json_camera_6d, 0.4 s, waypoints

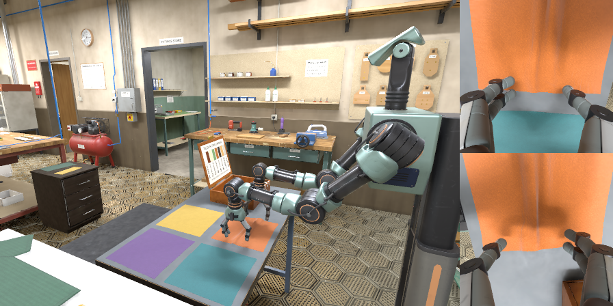R 134 318 1295, -6 99 14, -90 -12 42, 93, tips 0 -58 146, 12 53 147, -12 52 147. L 27 362 1117, 4 94 35, 90 12 -42, 76, tips 0 51 146, 12 -42 147, -12 -41 147. Base. Camera 1458, 0 -97 -24
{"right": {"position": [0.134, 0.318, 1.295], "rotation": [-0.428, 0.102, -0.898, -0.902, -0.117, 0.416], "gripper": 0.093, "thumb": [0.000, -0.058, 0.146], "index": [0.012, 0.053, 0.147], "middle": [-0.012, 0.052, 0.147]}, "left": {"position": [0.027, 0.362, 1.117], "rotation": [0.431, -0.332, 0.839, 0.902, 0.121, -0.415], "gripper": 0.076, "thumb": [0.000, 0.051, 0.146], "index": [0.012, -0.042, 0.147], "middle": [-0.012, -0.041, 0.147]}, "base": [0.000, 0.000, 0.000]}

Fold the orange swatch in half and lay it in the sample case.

{"right": {"position": [0.134, 0.317, 1.296], "rotation": [-0.428, 0.103, -0.898, -0.902, -0.118, 0.416], "gripper": 0.065, "thumb": [0.000, -0.046, 0.145], "index": [0.012, 0.035, 0.147], "middle": [-0.012, 0.033, 0.147]}, "left": {"position": [0.029, 0.362, 1.117], "rotation": [0.431, -0.332, 0.839, 0.902, 0.121, -0.415], "gripper": 0.051, "thumb": [0.000, 0.037, 0.146], "index": [0.012, -0.030, 0.147], "middle": [-0.012, -0.030, 0.147]}, "base": [0.000, 0.000, 0.000]}
